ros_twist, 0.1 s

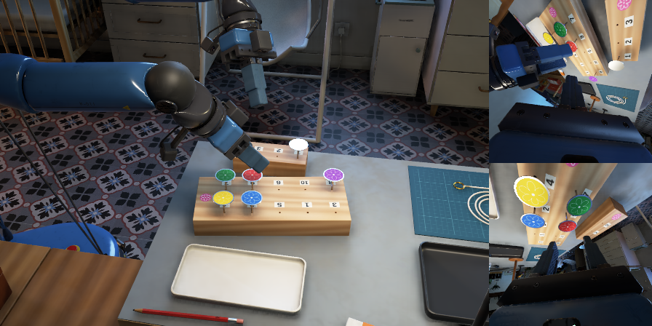R 722 -102 122, 46 39 -80, -64 77 0, 50. L 723 -32 196, 30 -61 -73, 60 72 -36, 0. Camera 858 -796 664, -16 77 -62, 98 19 -2

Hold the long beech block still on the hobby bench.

right_twist: {linear: {x: 0.000, y: 0.000, z: 0.000}, angular: {x: 0.00, y: 0.00, z: 0.00}}
right_gripper: {position: 0.050}
left_twist: {linear: {x: 0.070, y: -0.077, z: 0.017}, angular: {x: 0.26, y: -0.90, z: -0.82}}
left_gripper: {position: 0.000}
